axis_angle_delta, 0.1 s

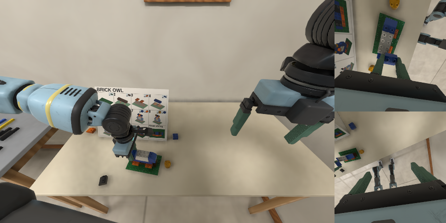R 397 -170 359, 0 0 -100, 0 -100 0, 110. L 403 208 124, 1 -1 -100, -100 -9 0, 31. Base. Camera 194 17 568, 74 14 -65, 19 -98 0

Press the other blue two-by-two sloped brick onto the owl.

right position: 0.0 -0.1 0.0
left position: 0.0 -0.1 0.0; gripper: 2.1
base: 0.4 2.6 -2.3
